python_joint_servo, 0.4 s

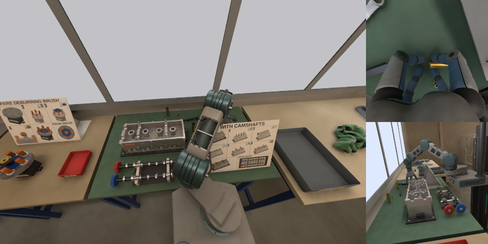R joints -40 73 50 78 3 55 -136, 563 -158 18, -6 0 -100, -17 99 1, 29, tips 0 -22 157, 27 0 158, 0 26 158, -26 0 156. Torso joints 573. Base. Head -6 49. Camera 18 155 743, 66 -7 -75, -10 -99 0
arm.servo_j([-0.692, 1.278, 0.869, 1.362, 0.057, 0.959, -2.368])
arm.gripper.move(0.029)
arm.move_thumb(0.000, -0.022, 0.157)
arm.move_index(0.027, 0.000, 0.158)
arm.move_middle(0.000, 0.026, 0.158)
arm.move_ring(-0.026, 0.000, 0.156)
torso.move(0.573)
base.move(0.000, 0.000, 0.000)
head.move(-0.101, 0.850)

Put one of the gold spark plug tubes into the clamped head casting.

arm.servo_j([-0.648, 1.191, 0.909, 1.283, 0.023, 0.973, -2.550])
arm.gripper.move(0.026)
arm.move_index(0.023, 0.000, 0.156)
arm.move_middle(0.000, 0.022, 0.156)
arm.move_ring(-0.027, 0.000, 0.157)
head.move(-0.104, 0.850)
